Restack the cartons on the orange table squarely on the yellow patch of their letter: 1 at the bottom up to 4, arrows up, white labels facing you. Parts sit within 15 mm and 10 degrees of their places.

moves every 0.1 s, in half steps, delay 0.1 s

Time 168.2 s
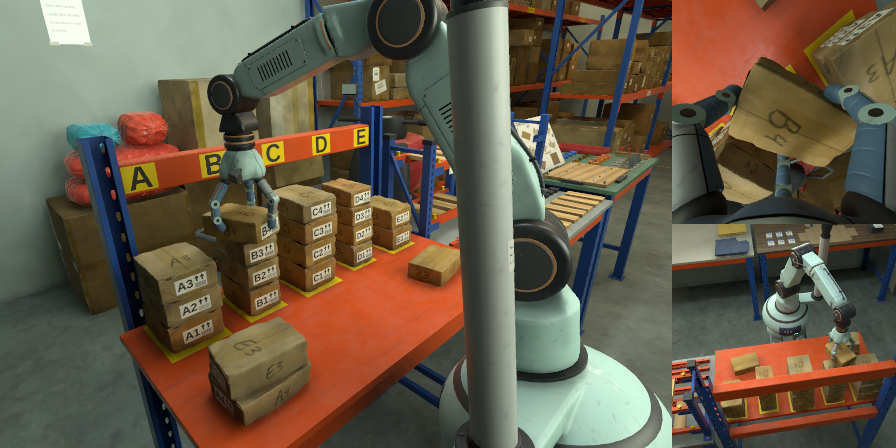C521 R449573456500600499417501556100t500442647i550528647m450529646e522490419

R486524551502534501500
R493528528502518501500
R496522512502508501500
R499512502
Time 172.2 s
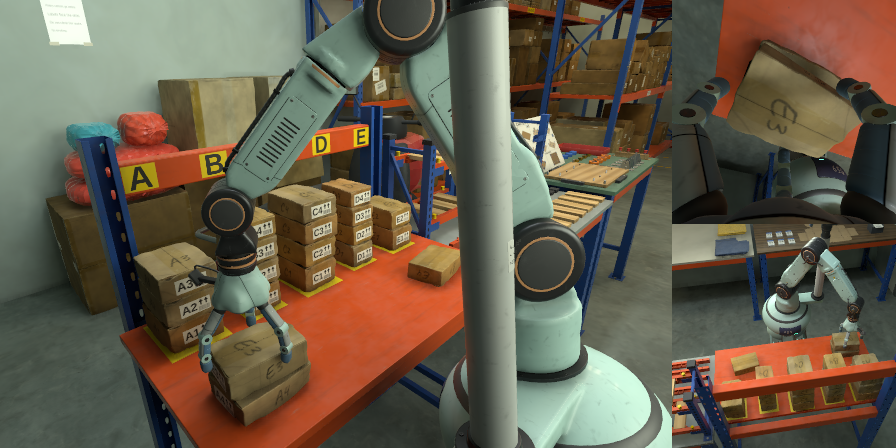C521 R459611393500600500579499561125t500428647i560535647m439535647e518486399

R500514500t500503500i496498500m504498500
Rt500503500i496498500m504497500
Rt500503500i501500500m504497500
Rt500504500m504497500
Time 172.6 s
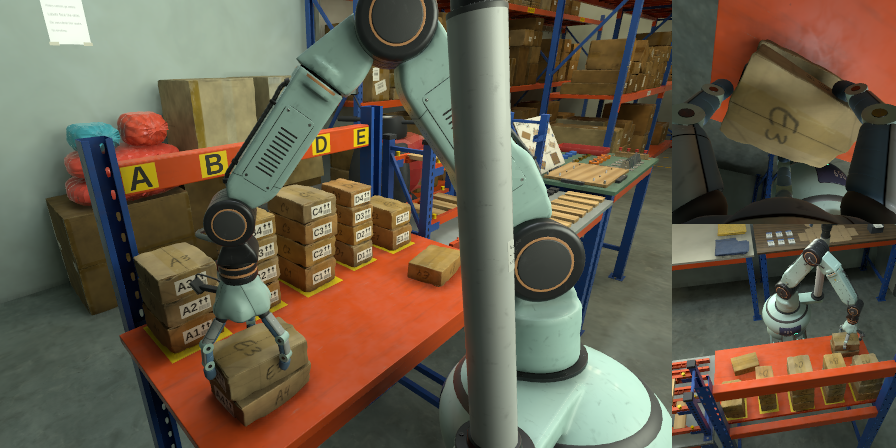C521 R459613393500600500579500561117t500432647i558533647m443532647e517487399

R500500500m500501500
Rt500503500m499501500
Rt500499500i498499500m503499500
Rt500503500i493496501m508495501
Rt500507501i488494502m513493501
Rt500509501i487493502m514492501
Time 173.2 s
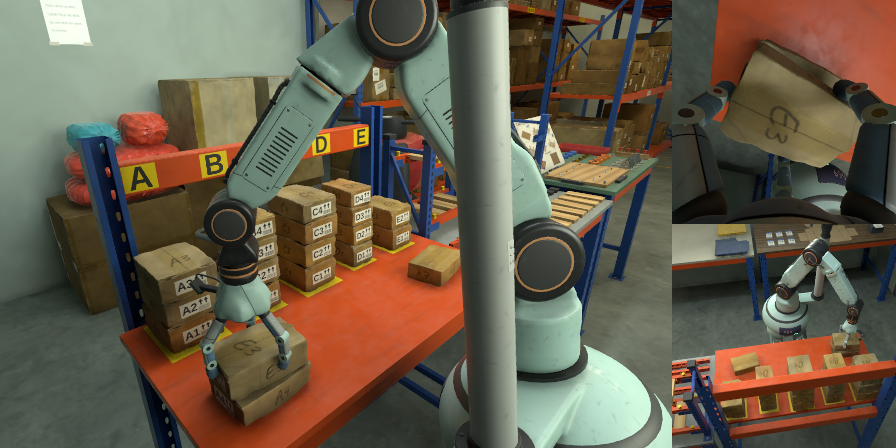C521 R459613393500600500579500561112t500435647i557532647m446531647e517487399

Ri488494501
Rm512494500
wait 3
R502488505500498500500
R506472514500496500500
R516452530500492500500
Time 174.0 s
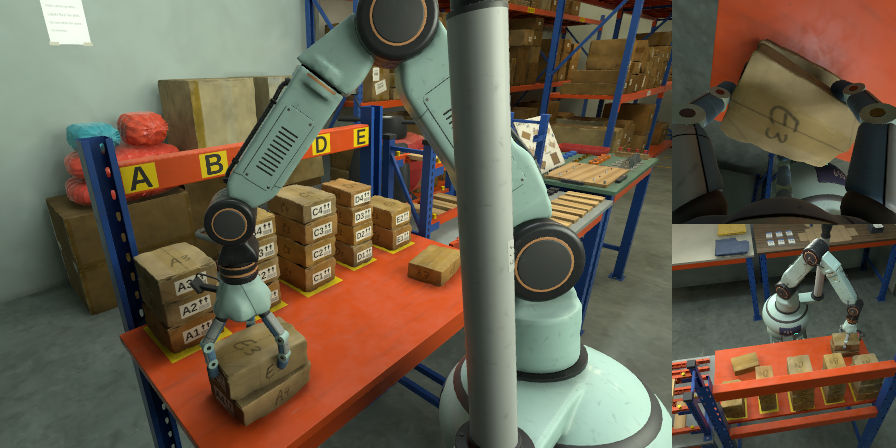C521 R459611394500600500579500562111t500436647i557532647m446530647e520486399

R525436548500486500500
R536424567500480500500
R544418582500476500500
R547414590501474498500
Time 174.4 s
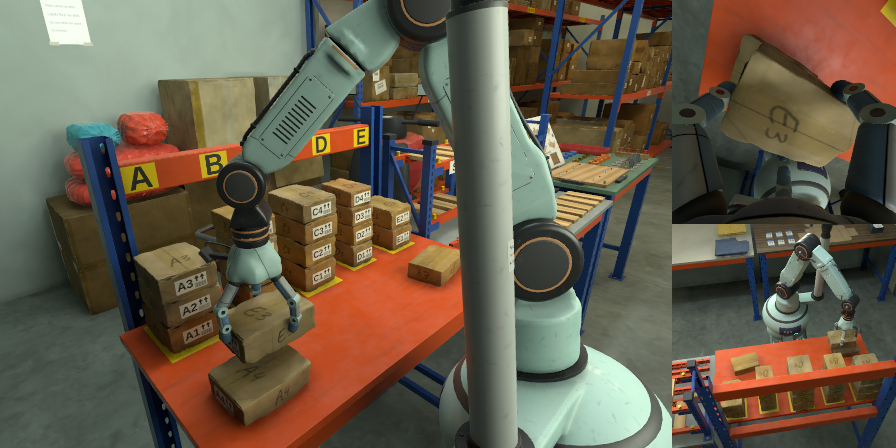C521 R465597406499600500571501571111t500436647i557532647m446530647e535479403

R546416592501472498500
R545418594501472498500
R548418593501474498500
R548418593501474498500
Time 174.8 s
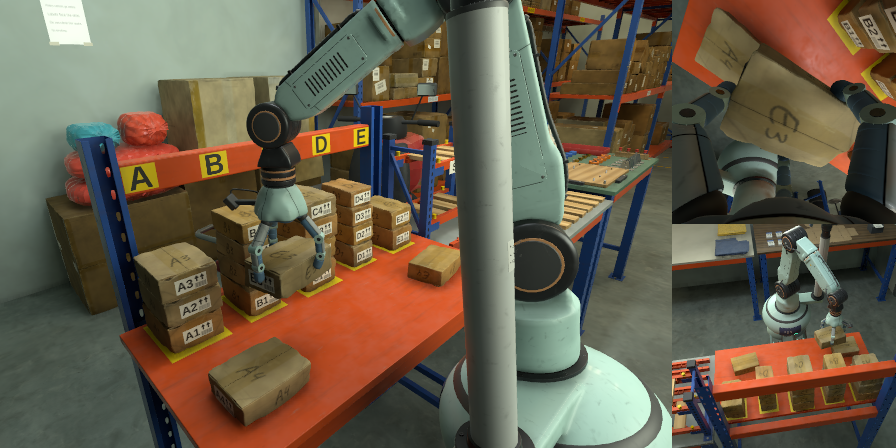C521 R476579426499600499554501584111t500436647i557532647m446530647e549475403

R549418596501472498500
R549428598501472498500
R552442602503470499500
R554460607503468499500
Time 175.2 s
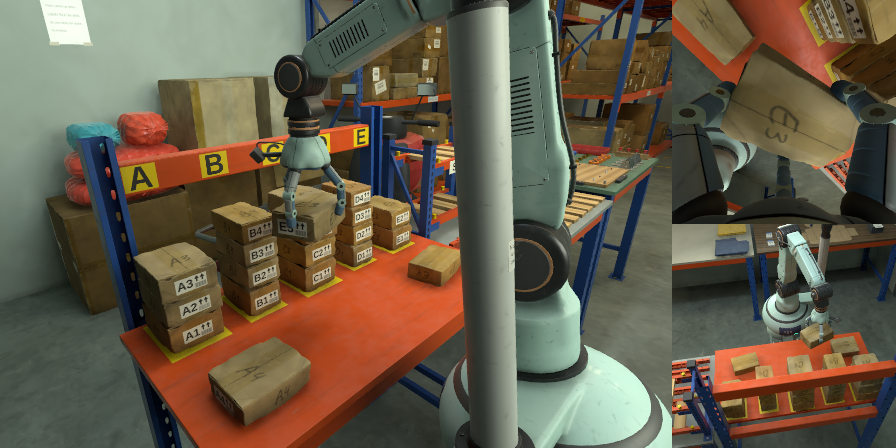C521 R486562447499600499535501594111t500436647i557532647m446530647e555473402

R557476611501468498500
R558490616501468498500
R561498620503466499500
R561500620503464499500
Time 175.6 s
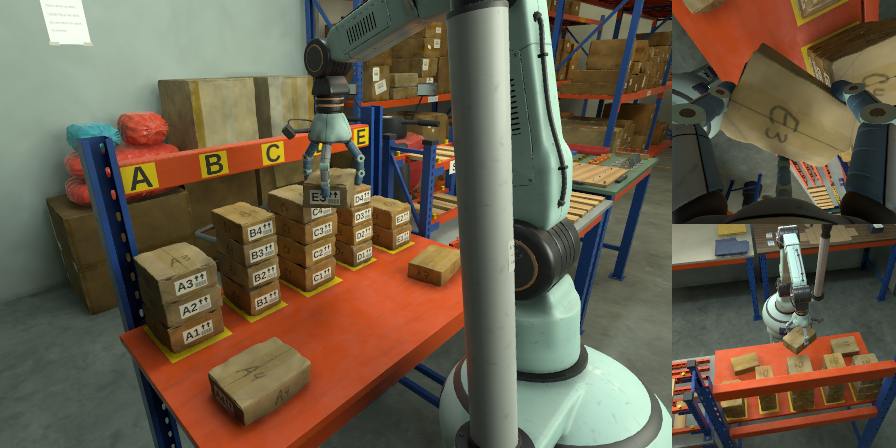C521 R498558471499600499511501599111t500436647i557532647m446530647e551475408

R561502620503464499500
R562504622503466499500
R563506621503466499500
R561510620503466499500
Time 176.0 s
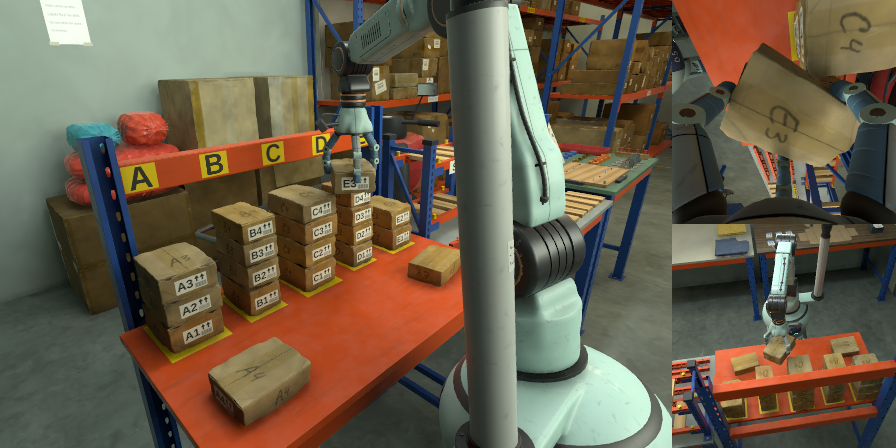C521 R512558497499600499485501599111t500436647i557532647m446530647e548480423

R561512620501464498500
R561514620501466498500
R561518620503466499500
R558530612503468499500
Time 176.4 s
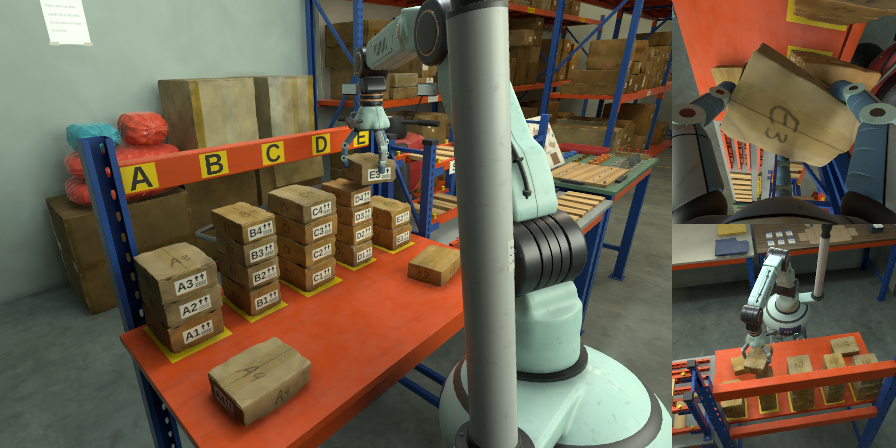C521 R525560523500600499459501591111t500436647i557532647m446530647e548492443

R554544603503470499500
R548566593503472499500
R541582583502476501500
R533590568502482501500
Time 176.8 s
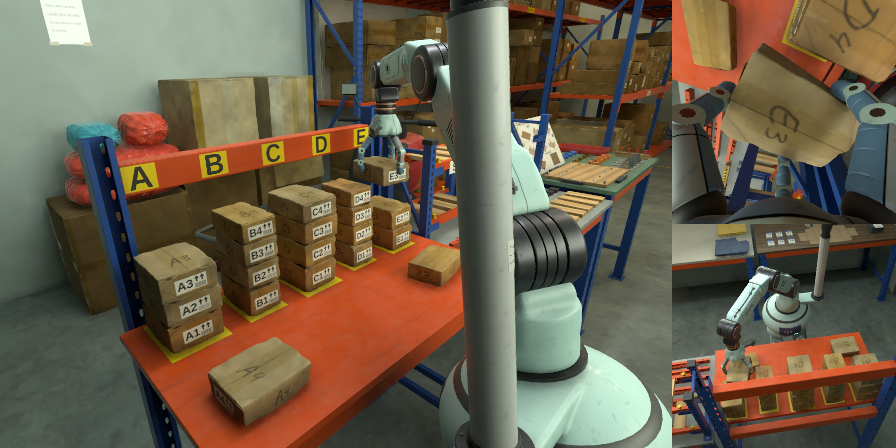C521 R536571545500600499440501580111t500436647i557532647m446530647e550510462

R526588551503486499500
R513574531503490499500
R505556516
R504532506502498501500
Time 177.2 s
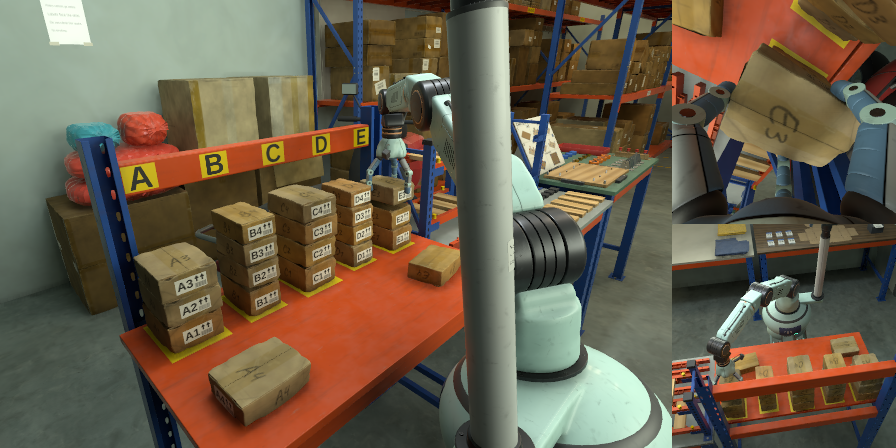C521 R541589554500600499432500573111t500436647i557532647m446530647e552521469

R501516503
hold
hold
hold
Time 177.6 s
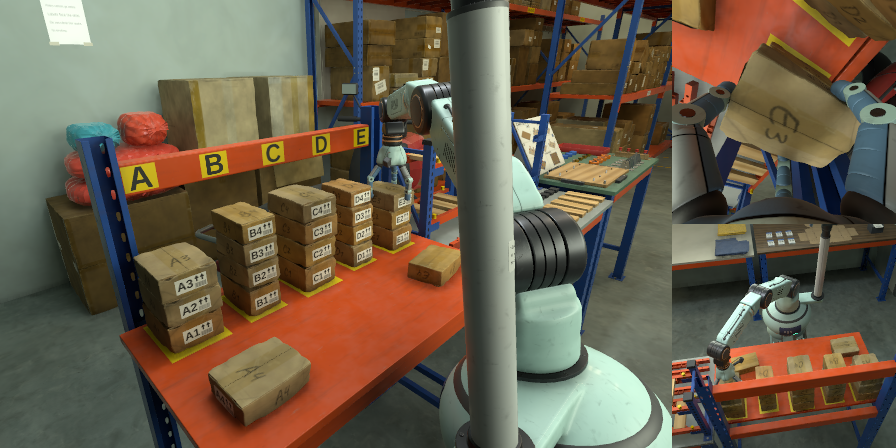C521 R541591555500600500432500573111t500436647i557532647m447530647e552521469

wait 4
Rt500504501i494497501m506497501
R500502500t500499500i500500501m500500501
R500490500t500498500i502501500m498501500
R501474498t500496500i503502500m497502500
R504452491500492500500t500490500i509505500m489506500
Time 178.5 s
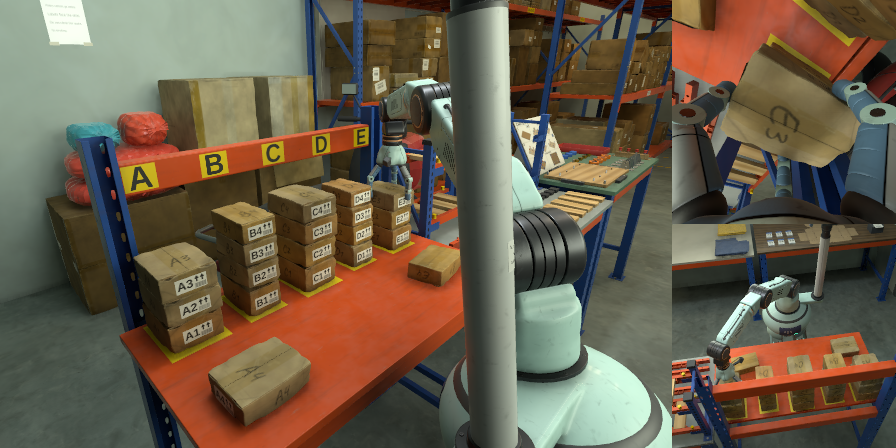C521 R541590555500600500432500573115t500434647i559533647m444531647e552520469

R510442480502482501500t500487499i513508499m486509499
R520446463503464504500i507505499m490506499
R531458446502446505500
R541474431503430508500m499501500
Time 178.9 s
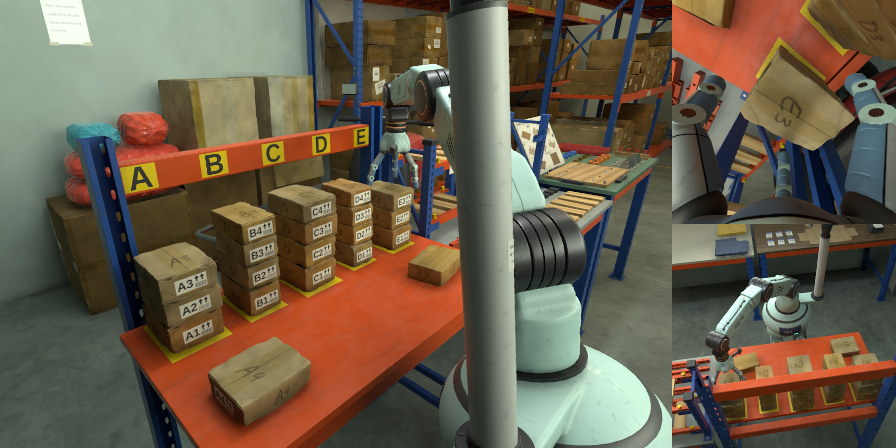C521 R544579549498600502418497558142t500421647i570540647m432539646e554507461

R549492419504418511500
R552502414502414510500
R552506414500412509500
R547518418497416510500
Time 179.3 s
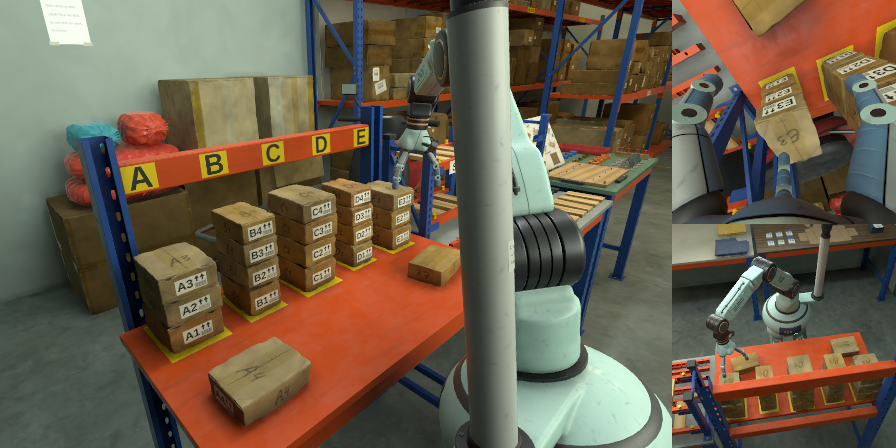C521 R555577531490599501401490500142t500420646i569540646m431540646e560492446

R544536426496422509500
R539558435495430506500
R535578444495438506500
R529598452496448504500
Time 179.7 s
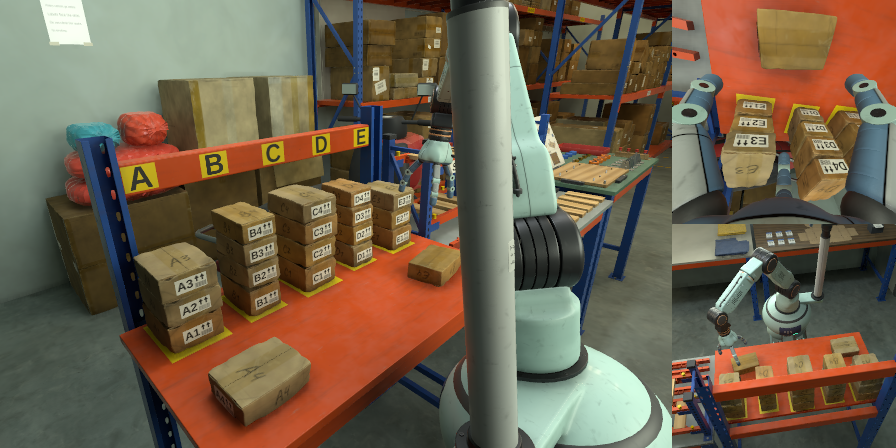C521 R564587516486599491417483447142t500420646i569540646m431540646e563490444

R522606460496458503500
R518600469496468503500
R513586478499476502500
R509564487500486500500
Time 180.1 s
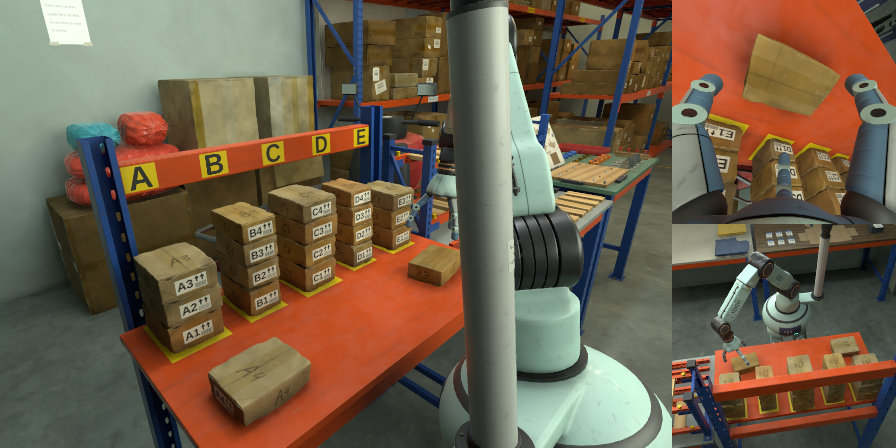C521 R569609508486598484437479426142t500420646i569540646m431540646e565496451

R503540495
R501518498
R500506500500500500500
R500500500
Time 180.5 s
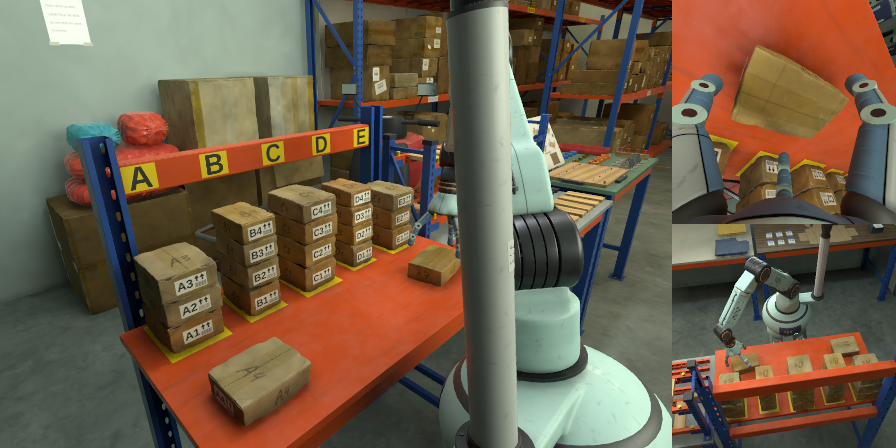C521 R570616506487598484440479423142t500420646i569540646m431540646e565498453

hold
Rt500506500i494497500m506497500
R500498500t500506501i497498501m503498501
R500500500t500506502i493496503m507496503
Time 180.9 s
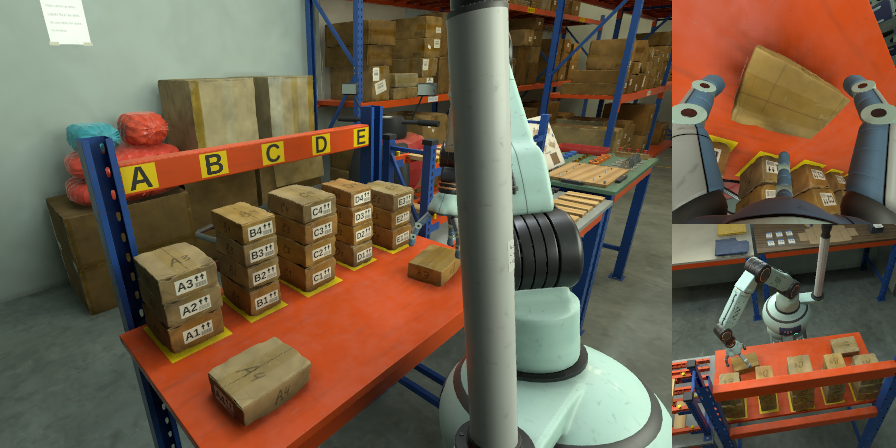C521 R570616506487598484440479423134t500425647i565538647m435538647e565498453

R500510500500498500500t500503500i496498500m504497500
R497520501t500501499i498499499m502498499
R497528501500498500500t500501499i500500498m500500498
R500534500500498500500t500502499i498499499m502499499
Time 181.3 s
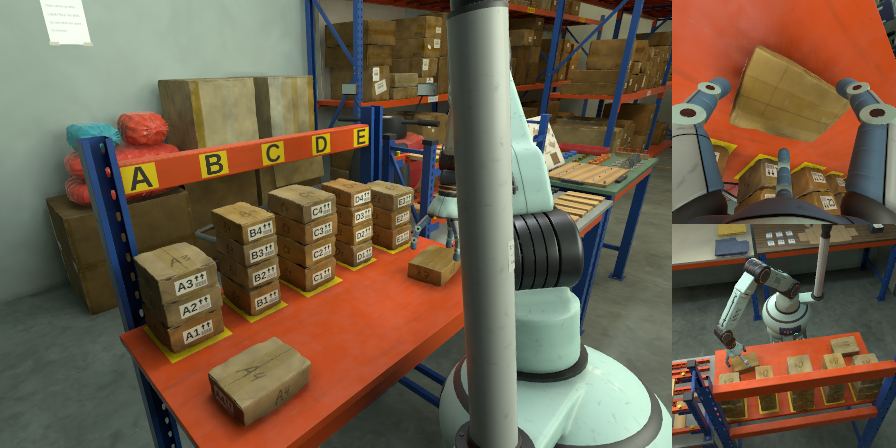C521 R569620506487598483441479422127t500428647i562536647m438535647e565500455

R500534500500498500500t500503500
R500532500t500503501i495497501m505497501
R498524499t500501500i499500500m501500500
R498518499t500502501i496497501m505497501
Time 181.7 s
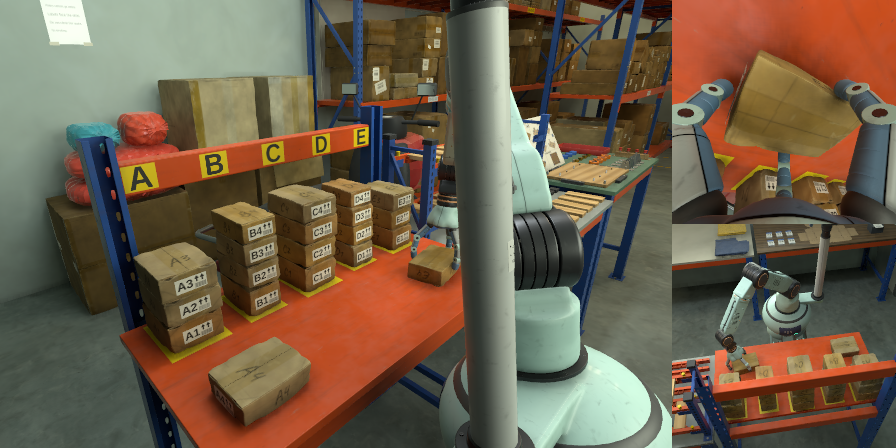C521 R569627506487598483441479422119t500431647i558534647m442534647e565503459

R500510500t500500499i501501500m499501500
hold
hold
R500500500t500499500
Rt500505500i497498499m503498499
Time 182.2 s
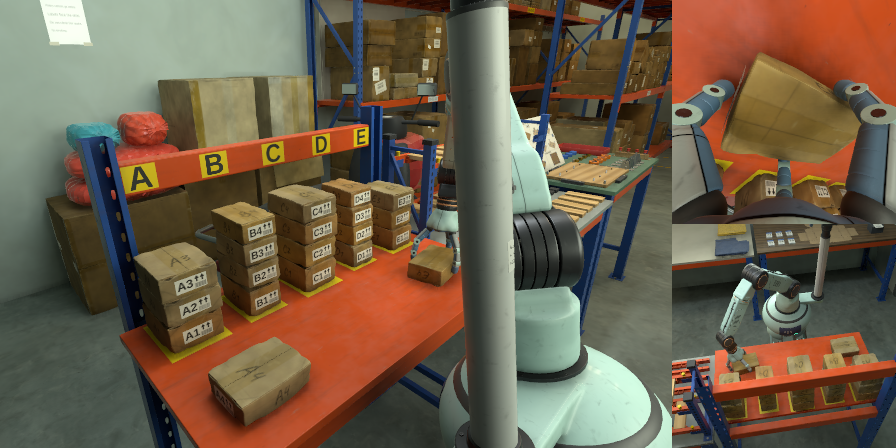C521 R569628506488598483441479422120t500432646i559534647m441534647e565504459

hold
Ri497498500m503498500
Rt500500501m503498501
Rt500505501i491495501m509495501
Rt500510501i485491501m515491501
Rt500512501i483490501m517491501
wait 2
R499490497503502499500
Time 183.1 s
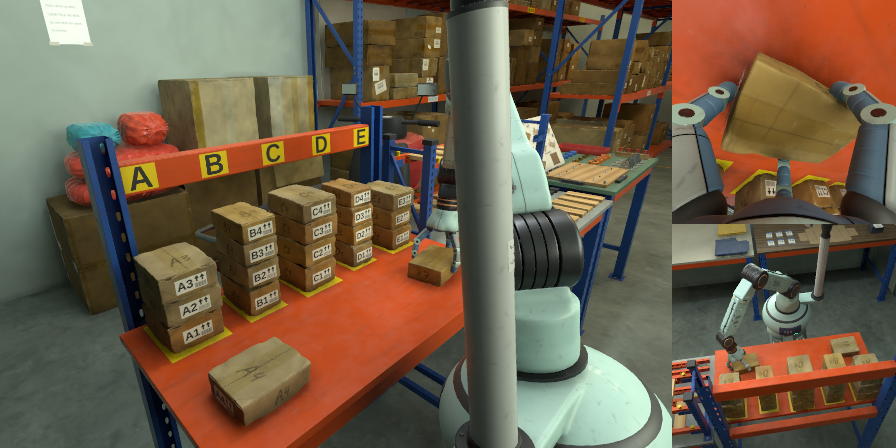C521 R569628506488598484441479422111t500436647i555532647m445531647e565504459

R498478495504502496500
R495466487512506490500
R493458474519512485500
R489456463525516477500
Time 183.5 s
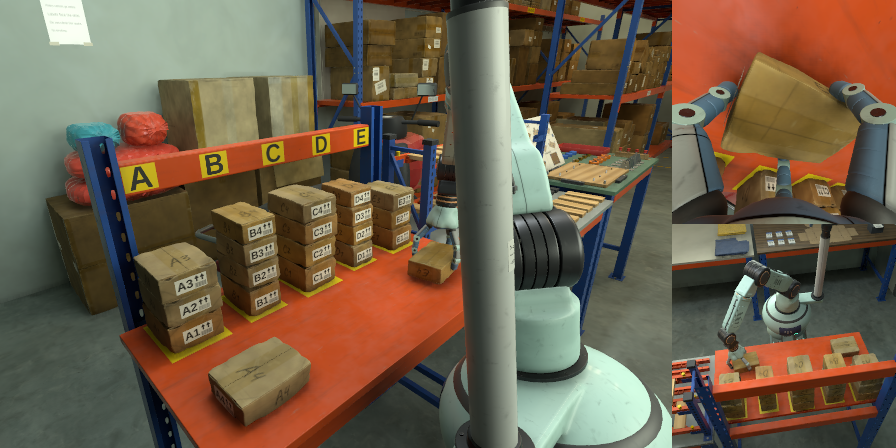C521 R569623504492599491437488423111t500436647i555531647m446531647e562495451

R487458458530518470500
R485464459529518468500
R486470460527518469500
R486476464525518472500
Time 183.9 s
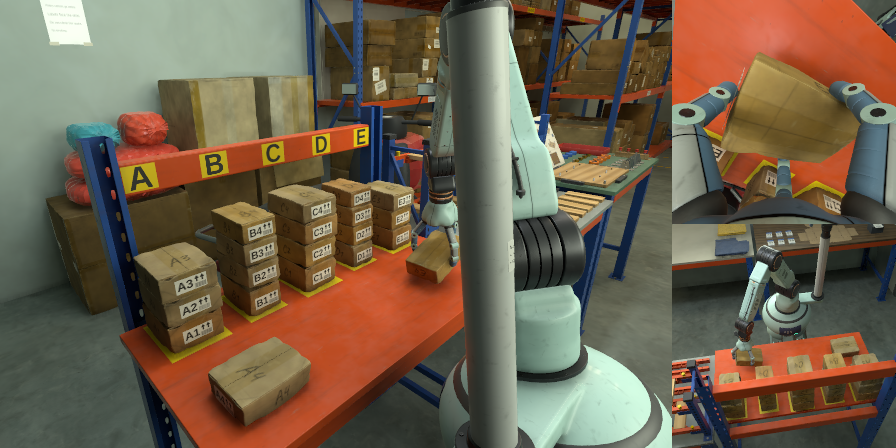C521 R567615496514598512428519433111t500436647i555531647m446531647e555484434

R486480464523518471500
R486482464521516470500
R486482462524518465500
R485482459527522460500
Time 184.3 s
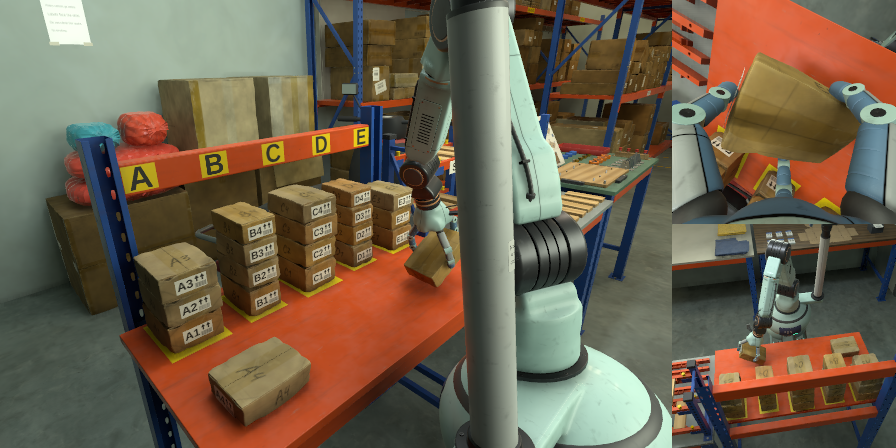C521 R565610488537589526428546448111t500436647i555531647m446531647e549482426

R485484459526522457500
R485488459524522456500
R485494459524522456500
R486496457520522454500
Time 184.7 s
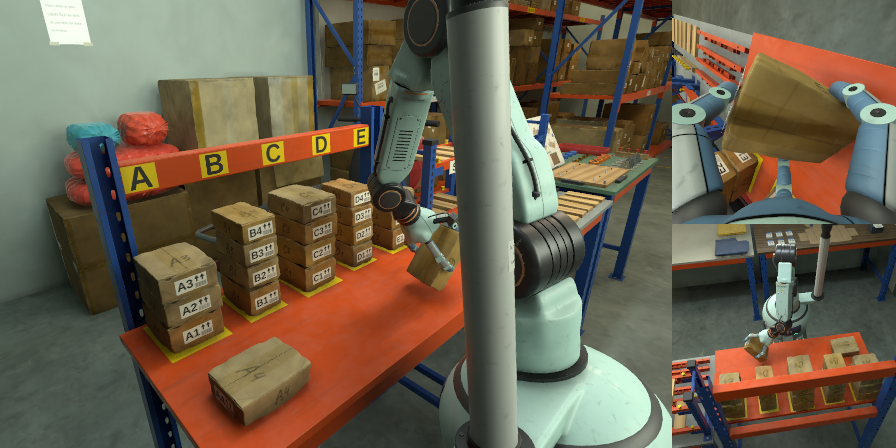C521 R562607479568566533441575471111t500436647i555531647m446531647e535488430

R486498457518522455500
R486502460515522456500m515491500
R488510465512518462500
R492516471509514469500
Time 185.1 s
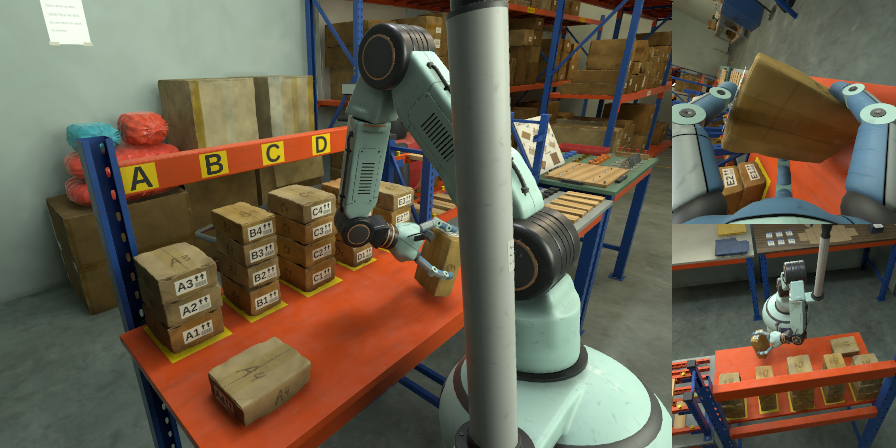C521 R560606470590535527467594490111t500436647i555532647m445531647e518503437

R496520480504510478500
R498518490502506487500
R500512496
R501504498500502500500
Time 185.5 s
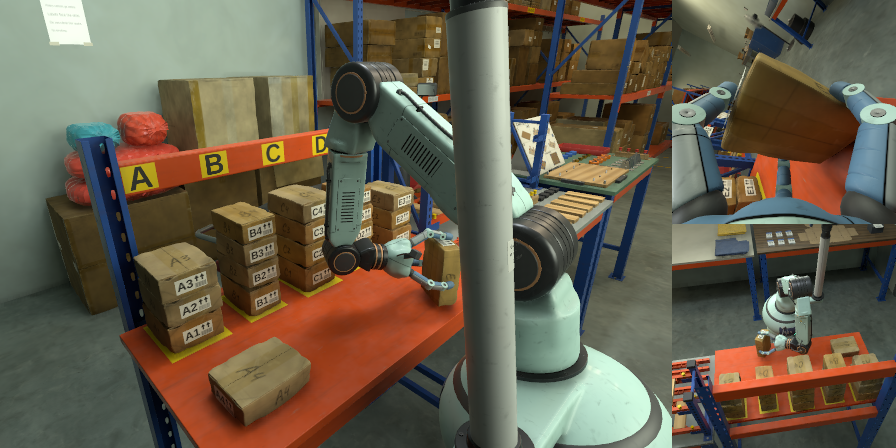C521 R559609466595520523480598495111t500436647i555532647m445531647e512512441

hold
hold
R500506500
R500512500
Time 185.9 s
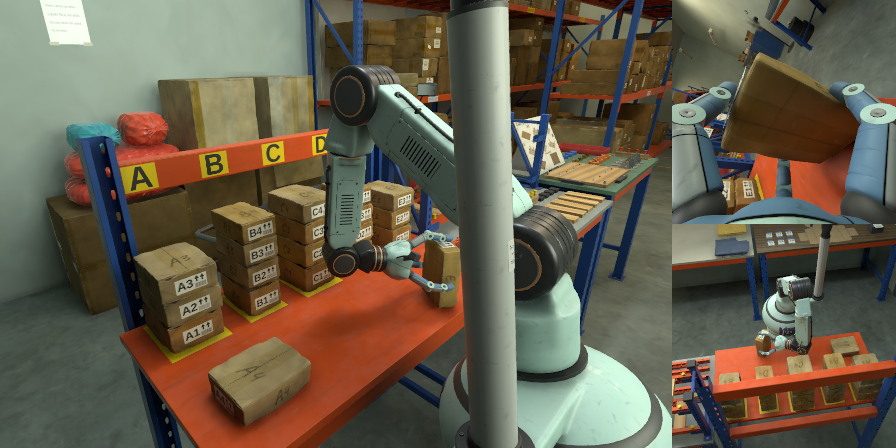C521 R559610466595521522480598495111t500436647i555532647m445531647e512512441

R500514500
R500514500
R500508500
Ri484494501m514493501
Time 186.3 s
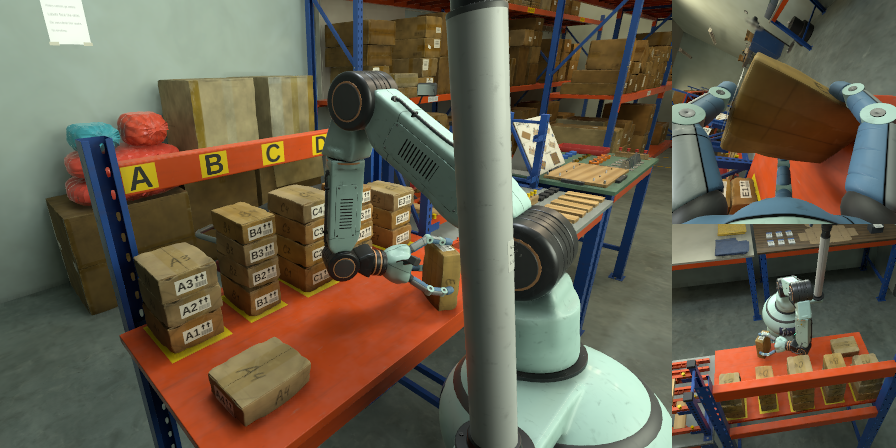C521 R559612466595521522480598495111t500434647i555530647m445530647e510515442

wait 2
Rt500507501i492497501m507497501
R500500500t500499500i500499500m501500500
R490494497t500498500i502501500m498501500
R479482496t500496500i503502500m497502500
R471460495501502503500t500491500i508506500m491506500
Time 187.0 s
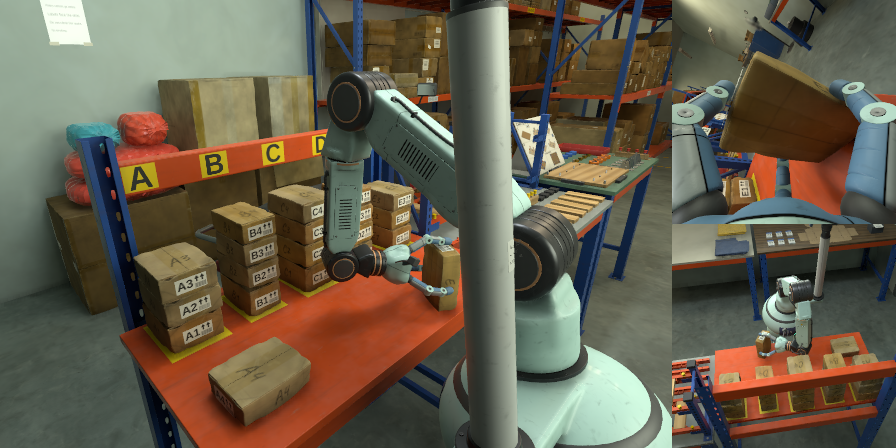C521 R558611465595521522480598495115t500433647i557531647m443531647e510513441

R470436494500506504500t500489499i514510499m487509499
R478408496500510504500t500491499i510508499m490507499
R485388499499514506500i504504500
R495384502498518508500
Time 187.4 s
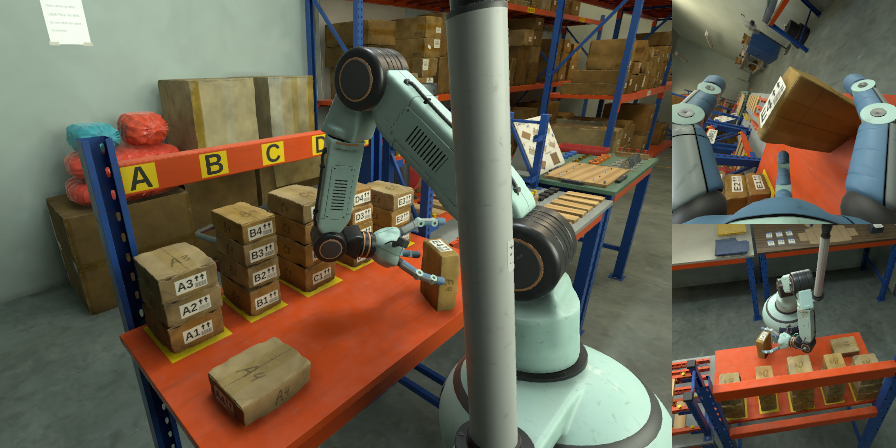C521 R552595464596524517476597496142t500421646i570540646m431539646e520498432

R503390504499524511500m500501500
R511412505499534515500t500501501
R514440507500544522500
R517470511504556529500
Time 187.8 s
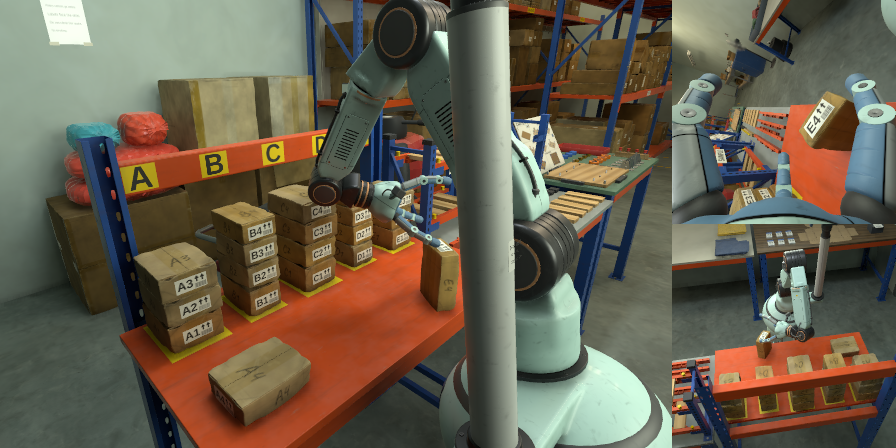C521 R553574464593536496464593501142t500420646i569540647m431540646e534486425

R520490510509564531500
R521502511513568531500
R522508509515572528500
R525510508514578521500
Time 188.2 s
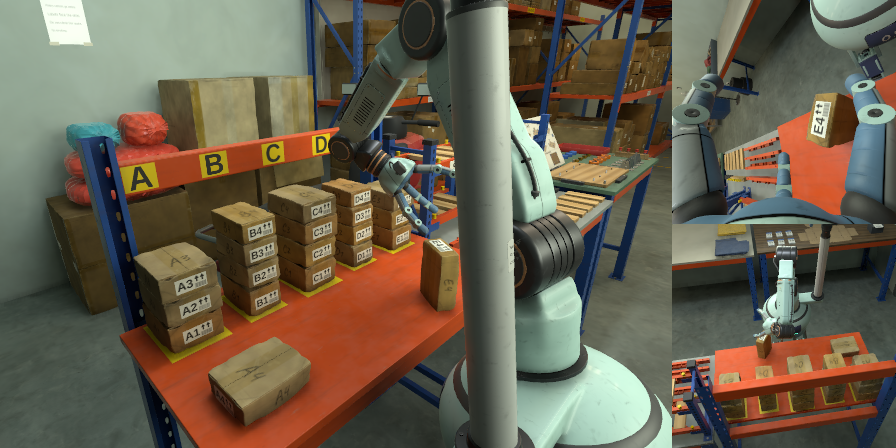C521 R556573465571558459450582529142t500421647i569540647m431540646e543485430

R527510509513584513500
R530512508508588506500
R530514506504590502500
R530514506500592500500
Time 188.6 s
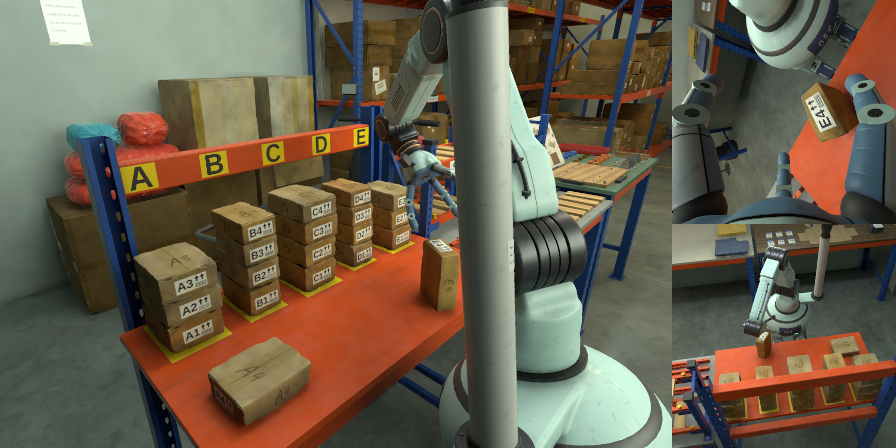C521 R561576466528567431475574562142t500421647i569540647m431540646e553487438

R530514506498594499500
R531514504493590501500
R529514501487584505500
R526514502479578510500
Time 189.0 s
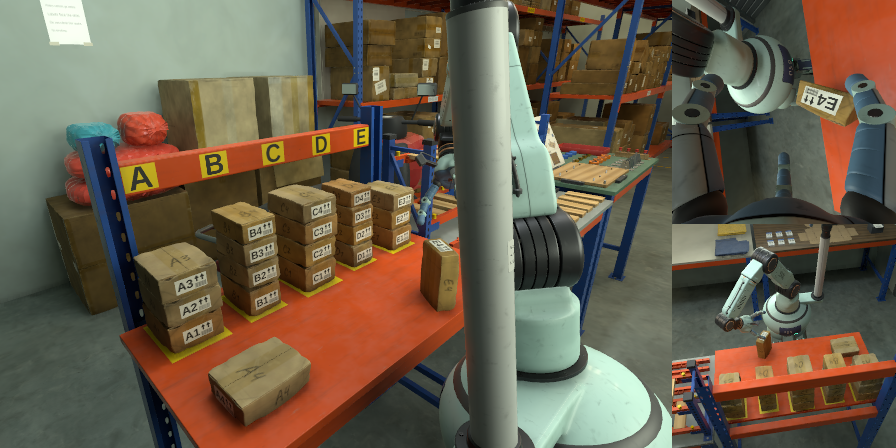C521 R566579467476564427520577561142t500421647i569540647m431540646e567490444

R524516501475574514500
R522524500474568521500
R521538499479564525500
R519562498482558527500
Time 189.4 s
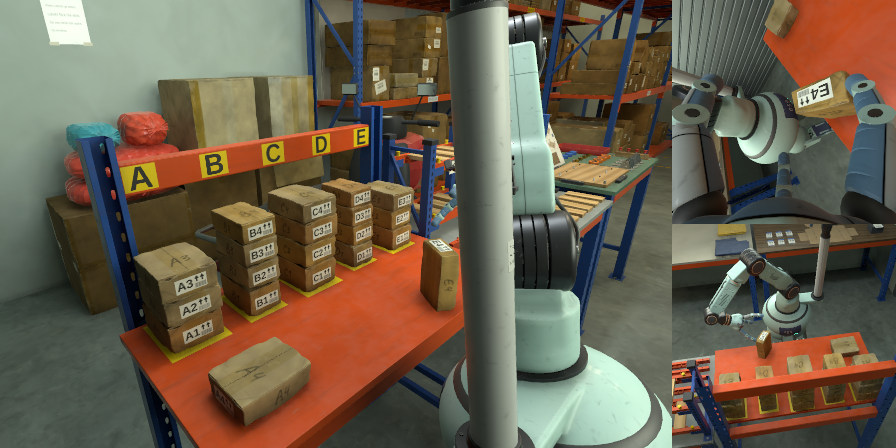C521 R569583468432545443534589529142t500421647i569540647m431540646e583497450

R515584496485552526500
R513594497489544521500
R510588498495534515500
R505570498497524510500
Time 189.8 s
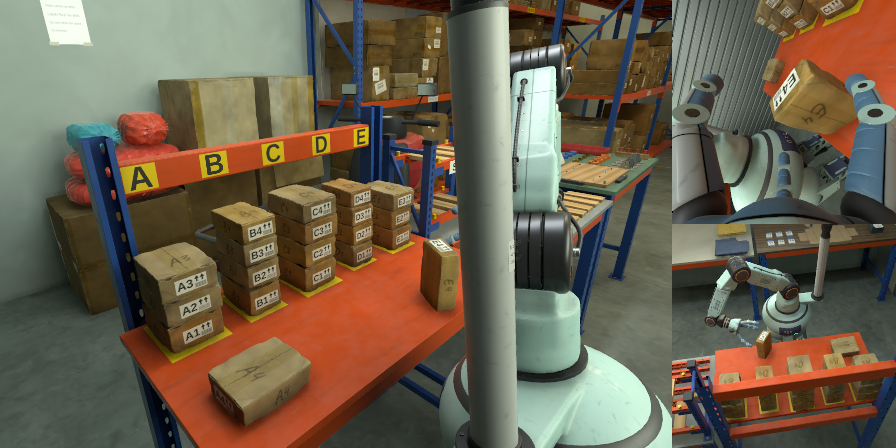C521 R572600469408525469524597508142t500421647i569540647m431540646e600512459

R504546497499514506500
R501522498499506502500
R500506500500502500500
R500500500
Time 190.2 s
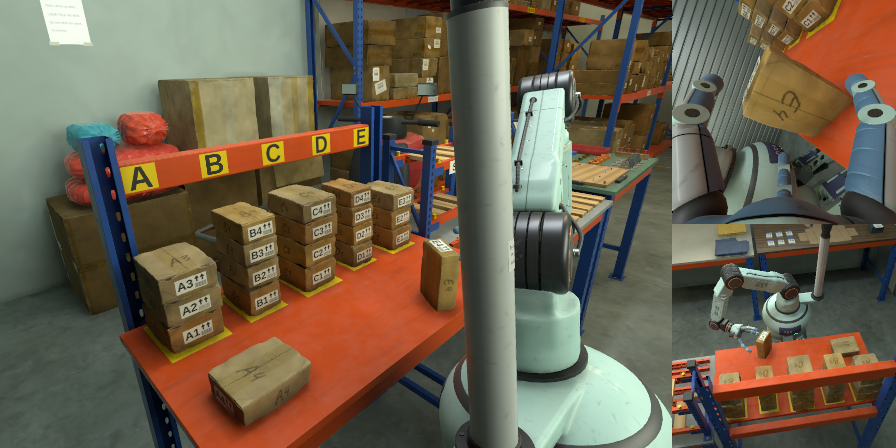C521 R573609469405521478520598505142t500421647i569540647m431540646e604517461

hold
R498500499t500504500i496498500m505497501
R488504501m505497501
R477508502t500504500m504498500
R462510499t500503499i497498499m503498499
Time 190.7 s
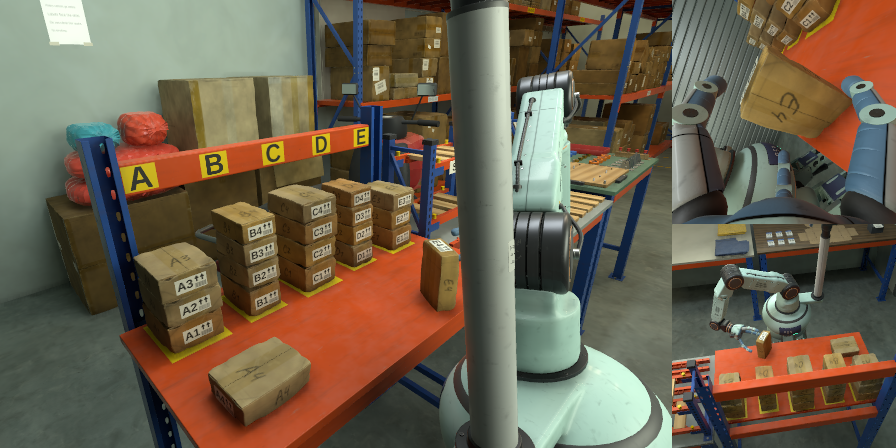C521 R570610469405521478520598505134t500425647i565538647m436537647e602518462

R456512494i497498499m503498499
R463512493t500502500i497498500m504498500
R473510496t500503500i496497500m505497500
R486504497t500504500i496497500m505497500
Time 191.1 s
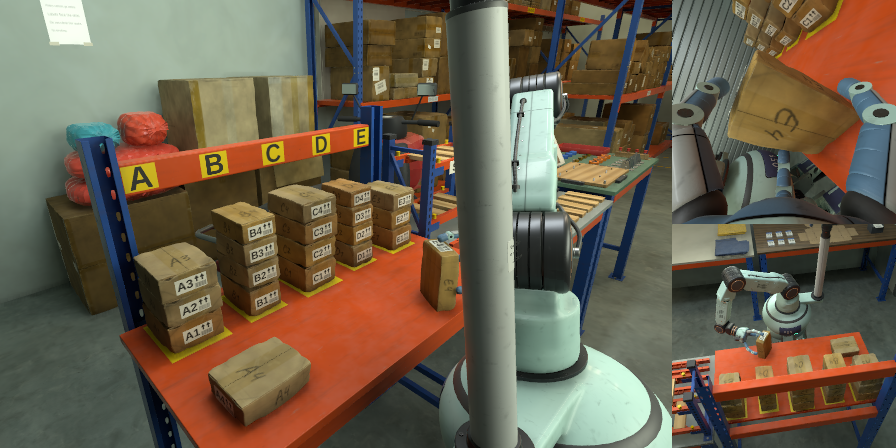C521 R562612468405521478520598505126t500428647i561535647m439535646e598518464

Ri496498500m501500500
R500500500t500503500i496498500m499501500
Rt500503500i495498500
Rt500503500i496497500
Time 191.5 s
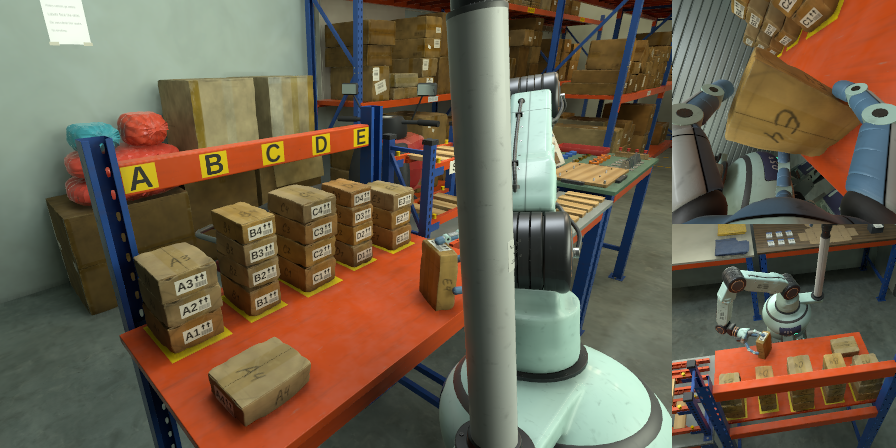C521 R562612468405521478520598505118t500433647i556533646m440534646e598518464

Rt500504500i499500500
Rt500501501i497498501m504497501
Rt500506501i490494501m511494502
Rt500511501i484490500m517490501
Rt500512501i483491500m517491501
